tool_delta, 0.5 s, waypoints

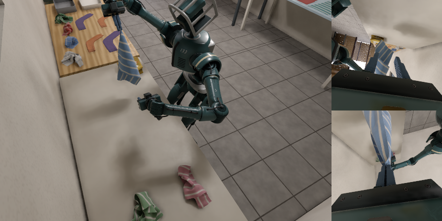R -237 525 995, 30 74 -60, 90 -1 43, 2. L -110 789 745, -38 50 78, -90 0 -44, 44. Base. Camera 1879, 1 77 64, 100 -1 0

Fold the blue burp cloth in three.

R501496505500520489498 L496497508497497499500 B500500500
